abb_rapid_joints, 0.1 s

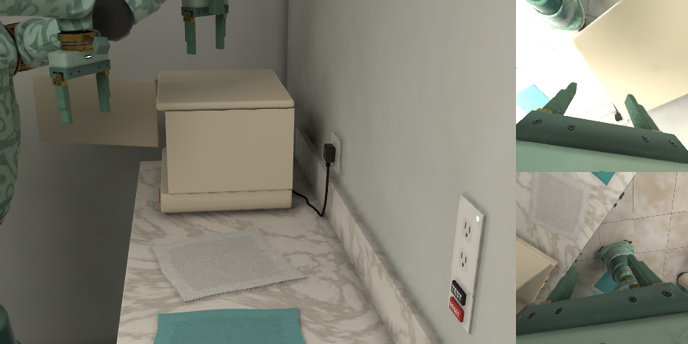R joints 126 -4 -99 85 -92 100 -123, 399 93 1207, 6 0 -100, -5 -100 0, 88. L joints 110 -10 70 88 14 149 27, 421 474 1280, 0 -1 -100, 15 99 -1, 88. Torso joints 399. Camera 1313 -840 1549, -47 82 -34, 87 50 1
T_ROB_R: MoveAbsJ [125.9,-3.9,-98.6,84.8,-92.3,99.8,-122.9], vmax, fine, tool0;
T_ROB_R: g_MoveTo 88.0;
T_ROB_L: MoveAbsJ [110.2,-9.6,69.7,87.8,14.1,149.1,26.7], vmax, fine, tool0;
T_ROB_L: g_MoveTo 88.0;
Set_torso [398.7];

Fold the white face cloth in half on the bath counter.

T_ROB_R: MoveAbsJ [123.0,-3.1,-101.4,89.2,-97.6,92.8,-124.0], vmax, fine, tool0;
T_ROB_R: g_MoveTo 77.0;
T_ROB_L: MoveAbsJ [109.9,-9.6,69.2,87.8,14.4,149.0,26.7], vmax, fine, tool0;
T_ROB_L: g_MoveTo 77.0;
